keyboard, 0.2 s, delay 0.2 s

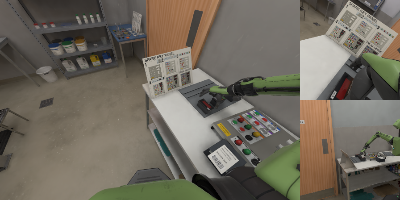R 381 498 415, -6 100 -1, -54 -2 84, 96, tips 15 -12 123, 24 106 124, 6 106 125, -10 40 66. Base. Camera 598, 0 76 65, 100 0 0

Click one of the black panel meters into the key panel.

-
